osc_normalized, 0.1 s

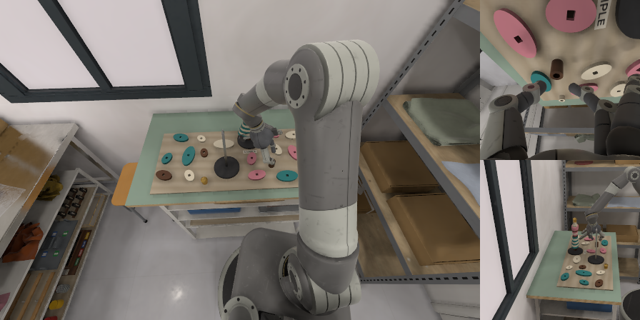R 518 120 89, 0 -45 -89, 100 0 0, 42, tips 0 -38 175, 30 122 160, 0 27 177, -30 122 160. Base. Camera 10 171 768, 55 11 -83, 19 -98 0

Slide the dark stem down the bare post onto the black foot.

[-0.003, 0.000, -0.004, 0.000, 0.000, 0.000, 0.41, 0.000, -0.015, 0.005, 0.000, 0.009, -0.009, 0.000, 0.042, 0.010, 0.000, 0.009, -0.009, 0.000, 0.000, 0.000]
